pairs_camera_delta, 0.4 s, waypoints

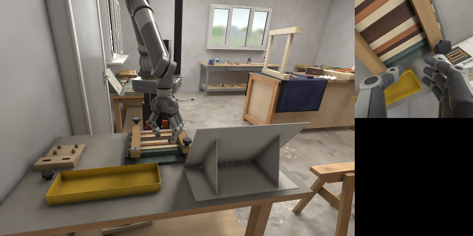R -51 72 795, 0 93 36, 93 13 -33, 49, tips 0 -37 176, 30 34 178, 0 35 178, -30 34 178. Base. Camera 1353, 3 -93 -37

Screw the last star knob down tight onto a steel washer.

position x=-158 y=+32 z=-31 rotation rx=-0.4 ry=+22.6 rz=+9.0 grip=-1 thumb thumb_x=+0 thumb_y=+0 thumb_z=+0 index index_x=+0 index_y=+0 index_z=+0 middle middle_x=+0 middle_y=+0 middle_z=+0 ring ring_x=+0 ring_y=+0 ring_z=+0 | base forward=+0 left=+0 turn_left=+0.0
